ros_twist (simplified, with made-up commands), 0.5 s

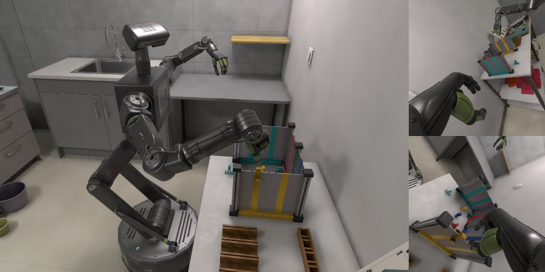R 525 -355 274, 37 2 -93, -2 100 2, 14, tips 15 27 124, 15 67 126, 6 44 69, -10 41 61, -22 39 56. L 341 425 337, 22 -26 -94, -60 72 -35, 44, tips 15 -17 124, 23 -76 125, 6 -76 125, -10 -40 66, -21 -39 60. Base. Camera 427 -1115 793, -10 86 -50, 99 12 0

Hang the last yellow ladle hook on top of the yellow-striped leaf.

right_twist: {linear: {x: -0.001, y: 0.000, z: 0.016}, angular: {x: 0.00, y: 0.00, z: 0.00}}
right_gripper: {position: 0.014}
right_thumb: {thumb_x: 0.000, thumb_y: 0.000, thumb_z: 0.000}
right_index: {index_x: 0.000, index_y: 0.000, index_z: 0.000}
right_middle: {middle_x: 0.000, middle_y: -0.001, middle_z: 0.008}
right_ring: {ring_x: 0.000, ring_y: 0.000, ring_z: 0.008}
right_little: {little_x: 0.000, little_y: 0.003, little_z: 0.003}
left_twist: {linear: {x: 0.000, y: -0.001, z: 0.010}, angular: {x: 0.00, y: 0.00, z: 0.00}}
left_gripper: {position: 0.045}
left_thumb: {thumb_x: 0.000, thumb_y: 0.000, thumb_z: 0.000}
left_index: {index_x: 0.000, index_y: 0.000, index_z: 0.000}
left_middle: {middle_x: 0.000, middle_y: 0.000, middle_z: 0.000}
left_ring: {ring_x: 0.000, ring_y: 0.000, ring_z: 0.000}
left_little: {little_x: 0.000, little_y: 0.000, little_z: 0.000}
cmd_vel: {linear: {x: 0.000, y: 0.000}, angular: {z: 0.000}}
